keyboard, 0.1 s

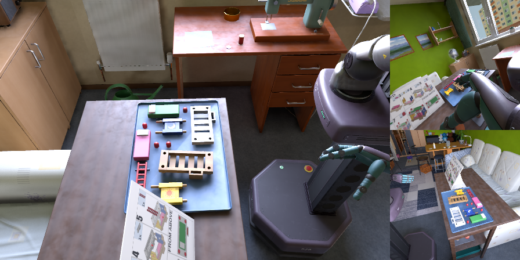R 365 622 358, -83 37 -42, -52 -22 82, 96, tips 15 -12 123, 21 106 124, 4 106 125, -13 107 122, -28 104 102. Base. Camera 872, -1 77 63, 100 1 0

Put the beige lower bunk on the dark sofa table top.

B 25 -2 1.2
